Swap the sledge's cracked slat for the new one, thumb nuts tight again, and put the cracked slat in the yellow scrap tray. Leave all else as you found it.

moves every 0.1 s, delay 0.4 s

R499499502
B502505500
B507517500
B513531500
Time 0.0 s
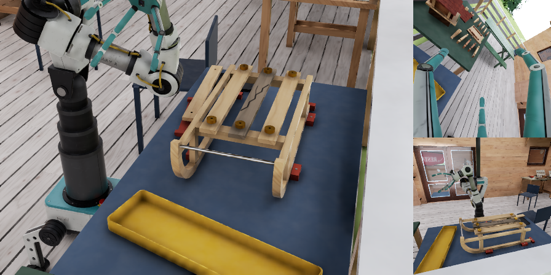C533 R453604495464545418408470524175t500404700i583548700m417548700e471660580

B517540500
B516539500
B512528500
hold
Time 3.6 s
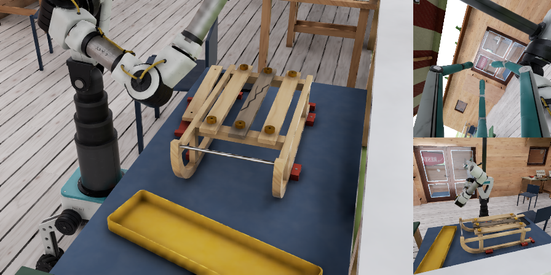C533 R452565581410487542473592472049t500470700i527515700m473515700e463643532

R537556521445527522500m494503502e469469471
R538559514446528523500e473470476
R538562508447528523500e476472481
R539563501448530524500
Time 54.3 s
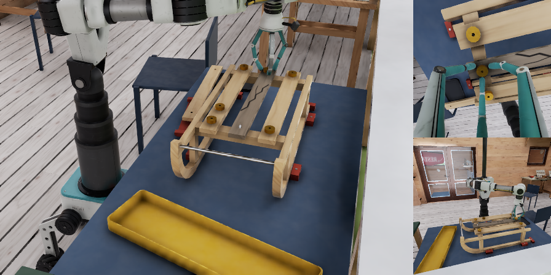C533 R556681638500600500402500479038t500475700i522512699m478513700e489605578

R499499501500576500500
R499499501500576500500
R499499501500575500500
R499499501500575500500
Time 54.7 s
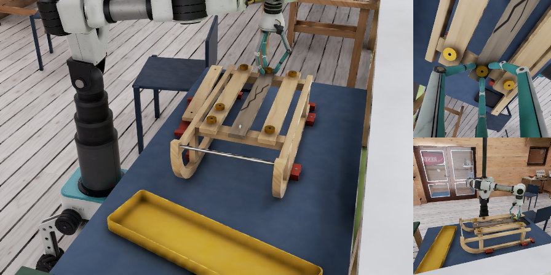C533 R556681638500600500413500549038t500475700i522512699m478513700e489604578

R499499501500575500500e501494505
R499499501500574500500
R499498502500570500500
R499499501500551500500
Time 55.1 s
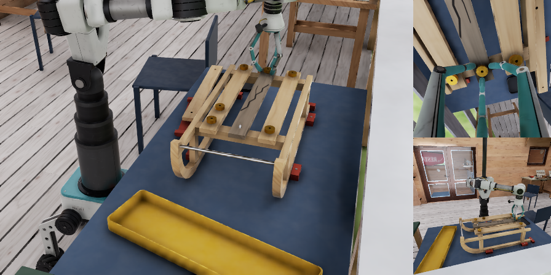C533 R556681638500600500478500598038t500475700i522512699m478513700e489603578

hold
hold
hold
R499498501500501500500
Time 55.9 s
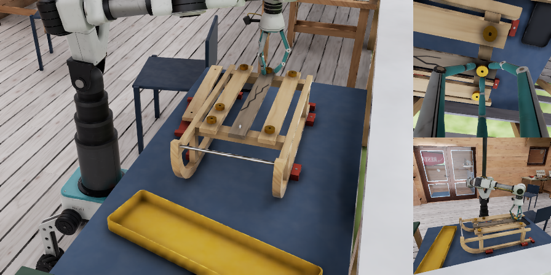C533 R556681638500600500560500580038t500475700i522512699m478513700e489601579

R499499502500487500500t500506499i496498500m505497499
R499499501500481500500t500501499m501499499
R499499501500473500500t500511496i487493495m513492495
R499499501500463500500t500521492i475486489m526486489
R499499501500450500500t500528489i467480484m535482484
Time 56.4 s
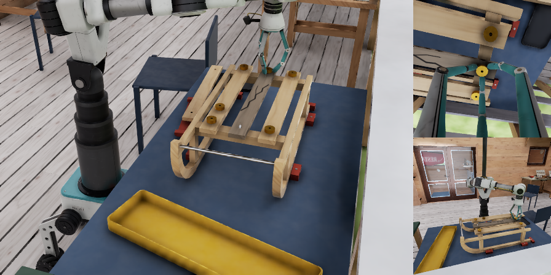C533 R556681639500600500553500585028t500480700i518510700m482510700e489601579

R499499501500438500500t500524492i472483488m530484487
R499498502500430500500t500518495i478486491m523487491
R499498502500427500500
R499498502500425500500
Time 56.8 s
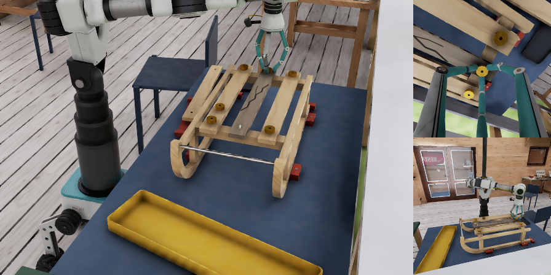C533 R556681638500600500521500598023t500482698i516510698m484509699e489602579

R499499502500425500500t500518494
R499499501500425500500t500520493i476485490m525487490
R499499501500425499500t500518494i478486491m524487491
R499499501500425499500t500521493i475484489m527485489
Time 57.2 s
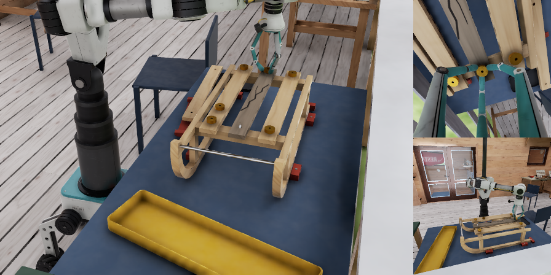C533 R556681638500600500446500584024t500482699i516509699m484509699e489604579

R499498501500425499500t500518494i478486491m523487491
R499498501500425500500t500521493i474484489m527485489
R499499501500425500500t500518494i478486491m524487490
R499499501500425500500t500521493i474484489m527485489
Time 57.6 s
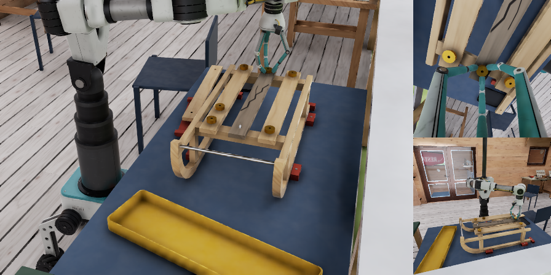C533 R556681638500600500401500517024t500482698i516509699m484509699e489605578

R499499501500425500500t500518494i478486491m524487490
R499499501500425500500
R499499501500425499500t500519494i476485490m525486490
R499498501500425499500t500518494i478486490m524487490
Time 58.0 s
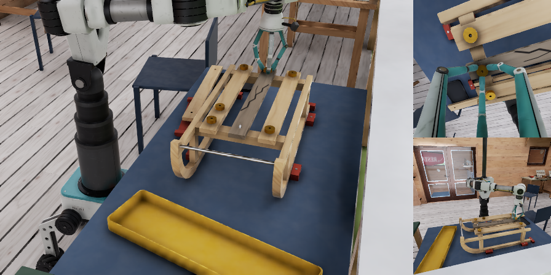C533 R556681639500600500421500439024t500482698i516510699m484509699e490607578

R499498501500425499500i478486491
R500499501500425500500e500500502
R500499501500425500500
R500499501500425500500
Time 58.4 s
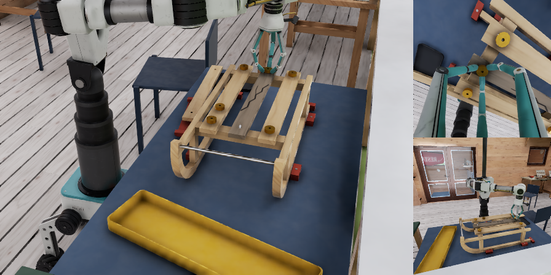C533 R556681639500600500492500400024t500482699i516509699m484509699e490608578

R500499501500425500500t500521493i475484489m527485488
R500499501500425500500t500524492i471482487m531483486
R499498501500426500500t500526490i468480485m534482484
R499499501500429500500
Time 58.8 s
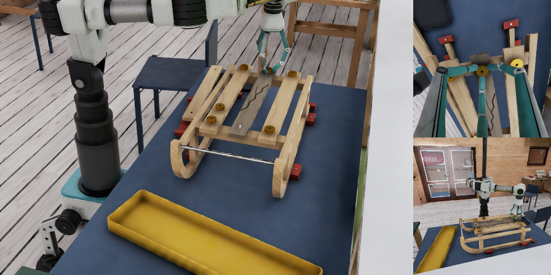C533 R556681638500600500575500434024t500482699i516509699m484509699e490608578

R499499501500435500500
R499499502500454500500t500523492i472483487m529484487
R500498502500474500500t500518495i478486491m523487491
Rm523487490
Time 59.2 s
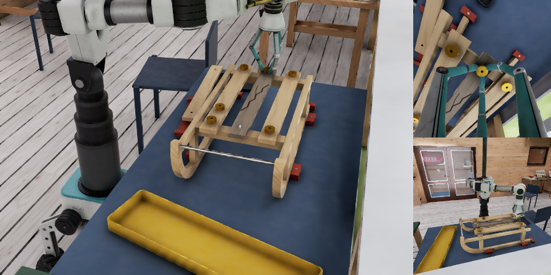C533 R556681638500600500600500508023t500482698i516509699m485509699e490609578

Rt500518494
R499499501i478487491
Rt500520493i476486490m525487490
Rt500523492i473484488m528485488
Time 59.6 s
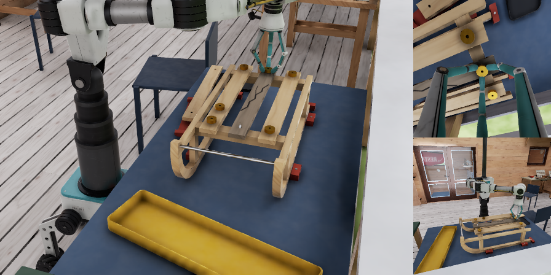C533 R556681638500600500592500538024t500482699i516509699m484509699e490609578

R499499502500503500500t500512497i486492495m515492495
R499499502500508500500t500499500i500499500m500499500
R499499502500518500500t500499500i501500500m499500500
R499499502500529500500t500498500i501501500m499500500
R499499501500543500500t500498500i501502500m499500500
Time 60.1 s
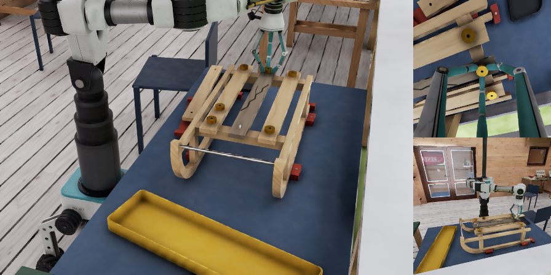C533 R556681638500600500593500538024t500481699i516509699m484509699e490609578

R499499501499556500500t500498500i502502500m498501500
R499499501499567500500t500497500i503502500m497501500
R499499501499572500500t500498500
R499499501500575499500m498501500
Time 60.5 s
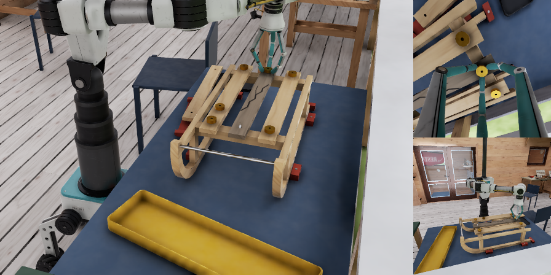C533 R556681639500600500600500505030t500478699i518510699m482511699e490609578

R499499501500575499500t500499500i501501500
R499499501500575499500m499501500
R499499501500575500500
R499499501500576500500
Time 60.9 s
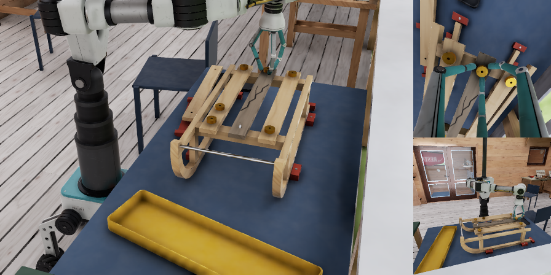C533 R556681639500600500580500441035t500476699i521512699m479512699e490609578

R499499501500576500500e500496502
R499499501500576500500
R499498501500575500500
R499499501500575500500
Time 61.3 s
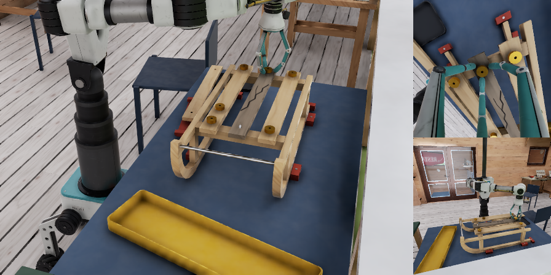C533 R556681639500600500499500400037t500475699i521512699m478513699e490608578

R499499501500575500500
R499499501500576500500
R499499501499576500500
R499499501499576500500
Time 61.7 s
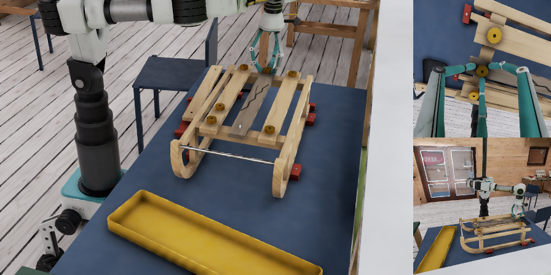C533 R556681639500600500433500426037t500475699i521512699m478513699e490606578

R499499502500575500500
R499499502500575500500
R499499501500575500500
R499499501500576500500e500495503
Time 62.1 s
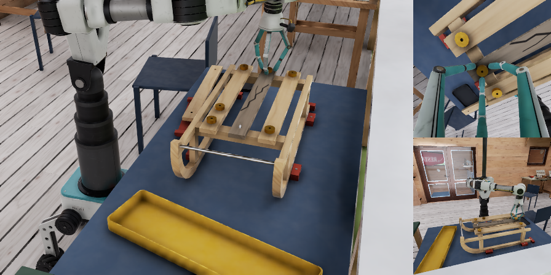C533 R556681638500600500401500511037t500475699i521512699m478513699e490605578

R499499501500576500500
R498499501500575500500
R499499501500575500500
R499499501500575500500
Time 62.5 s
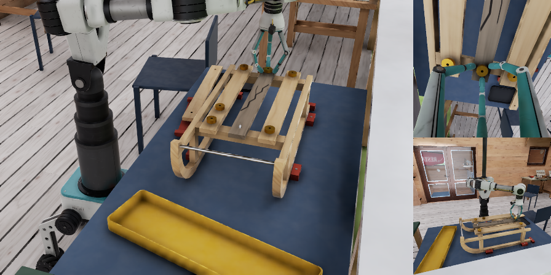C533 R556681639500600500433500574037t500475699i521512699m478513699e489604578

R499499501500574500500
R499499501500561500500
R499499501500539500500
R499499501500519500500
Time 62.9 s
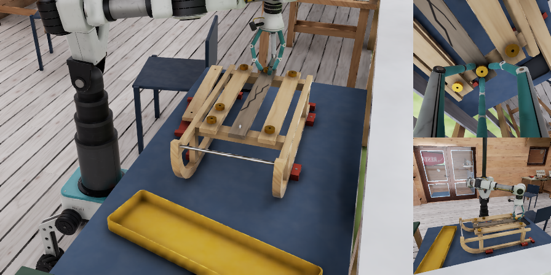C533 R556681639500600500520500598037t500475699i521512699m478513699e489602579

R499499501
hold
hold
R499499501500497500500t500502500i498499500m502499500
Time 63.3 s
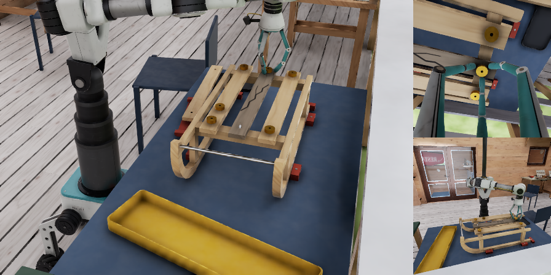C533 R556681639500600500559500581037t500475699i521512699m478513699e489601579

R499499501500493500500t500504500i497498500m504497500
R499499501500487500500t500504500i497498500
R499499501500482500500t500504500i497498500m504498500
R499499501500473500500t500504500i497498500m504498500
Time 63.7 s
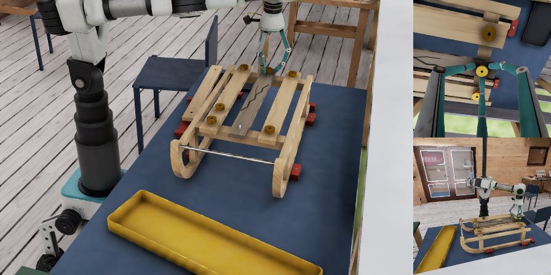C533 R556681639500600500560500580036t500476699i521512699m479512699e489601579

R499499501500463500500t500499500i496498500m501500500
R499499502500449500500t500504498i494497498m507497497
R499499501500438500500t500515495i482489493m520489492
R499499501499430500500t500520493i478486490m525486489
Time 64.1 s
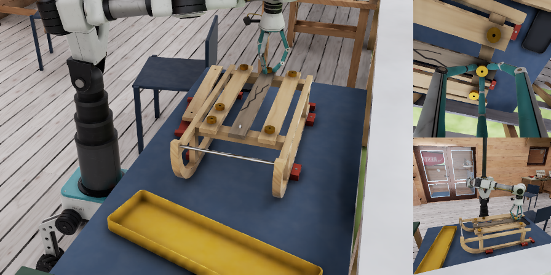C533 R556681638500600500541500591028t500480700i518510699m482509700e489602579

R499498501500427500500m524487490
R499498502500425500500t500517494i479485490
R499498501500425500500i479485491
R499498501500425499500
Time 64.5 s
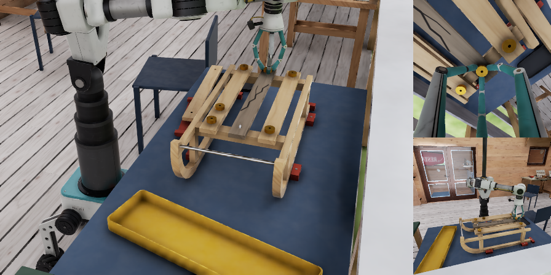C533 R556681638500600500485500599024t500482698i515510699m484508699e489603579

R499498501500425499500m524488491
R499498501500425499500t500519494i477484490m526487490
R499498502500425500500t500517495i479485491m524488491
R499498502500425500500t500518494i477484490m526487489
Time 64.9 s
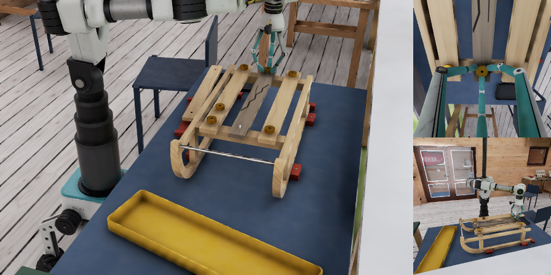C533 R556681638500600500412500547023t500482698i515510699m484508699e489605578

R499498501500425500500t500517494i479485490m524488490
R499498501500425500500t500517495
R499498501500425500500
R499498501500424499500i479485491
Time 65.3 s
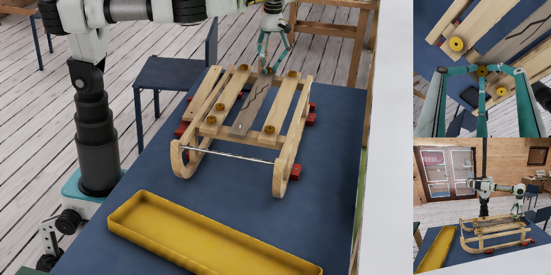C533 R556681638500600500403500477023t500482698i515510699m484509699e490606578

R499498502500424499500e501502501
R499498501500425500500
R499498501500425500500t500520493i475483488m527486488
R499498501500425500500t500517494i479485490m524488490
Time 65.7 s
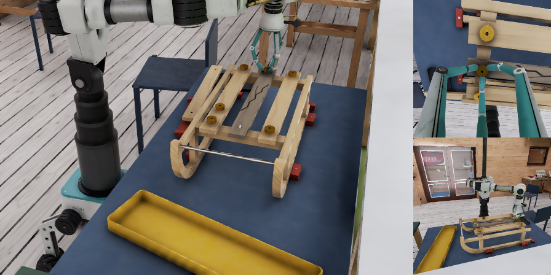C533 R556681638500600500452500412023t500482698i515510699m484509699e490607578

R499498501500425500500
R499498501500425500500t500518494i477484490m526487489
R499499502500425500500t500517495i479485491m524488491
R499498502500425500500t500518494i477484490m526487490
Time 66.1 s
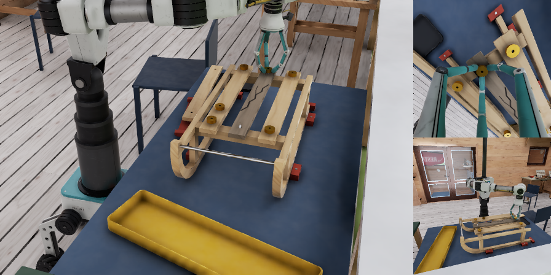C533 R556681638500600500542500409023t500482698i515510698m484509699e490608578

R499498501500425500500t500517494i479485490m524488490
R499498501500428500500t500520493i475483488m527486488
R499498501500435500500t500517494i479485490m524488490
R499498501500454500500i479485491
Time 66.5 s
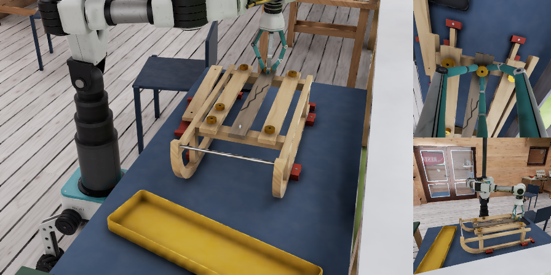C533 R556681638500600500595500470023t500482698i515510699m484509699e490609578

hold
hold
R499498502500497500500
hold
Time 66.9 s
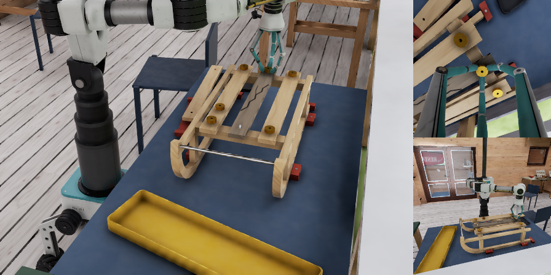C533 R556681638500600500594500534023t500482698i515510699m484509699e490610578

hold
hold
R499498501500505500500t500509498i489492496m512494496
R499498501500512500500t500501500i500500501m501500500
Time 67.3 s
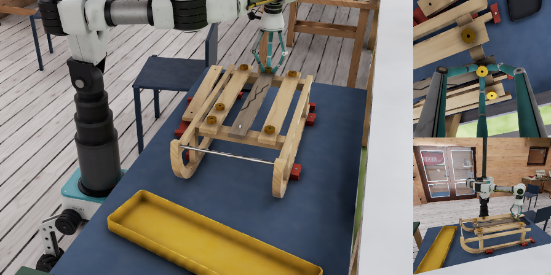C533 R556681638500600500592500539023t500482698i515510699m484509699e490610578

R499499501500524500500t500499500i501500500m499500500
R499499501499536500500t500499500i501501500m499500500
R499499501499550500500t500498499i501501499m498500499
R499499501499562500500t500498499i501502499m498500499e500495503
R499499501500570500500t500498500i502502500m498501500
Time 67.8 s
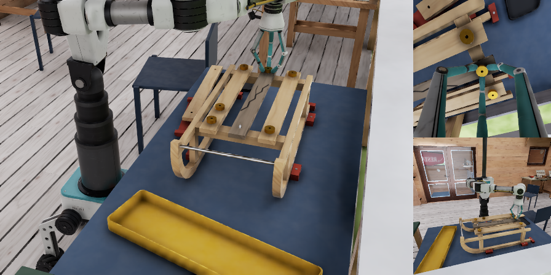C533 R556681638500600501597500524027t500480699i517510699m483511699e490610578

R499499501500574500500m497502500
R499499501500575500500t500498501i503501501m497502501
R499499501500575500500t500498501
R499499501500575500500
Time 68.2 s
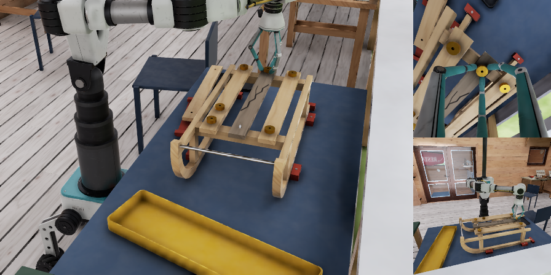C533 R556681638500600500595500468031t500478698i519512699m481511699e490608578

R499499502500575499500
R499499501500576499500
R499499501499576500500
R499499501500576500500i501500500
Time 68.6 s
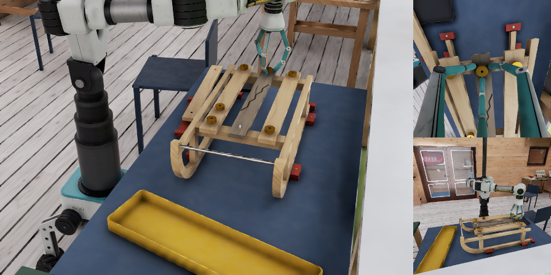C533 R556681639500600500531500405037t500475699i521513699m478513700e490608578

R499499501500575500500
R499499501500575500500
R499499501500575500500
R499499501500575500500
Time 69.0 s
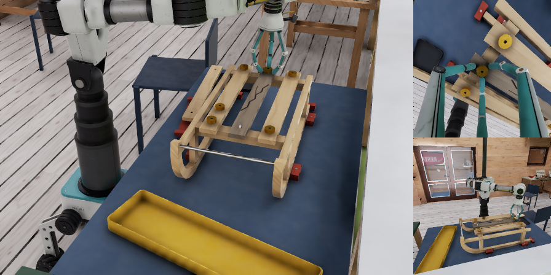C533 R556681639500600500450500413038t500475699i522513700m478513700e490607578

R499499502500576500500
R499499501500576500500
R499499501500576500500e501495504
R499499501500575500500
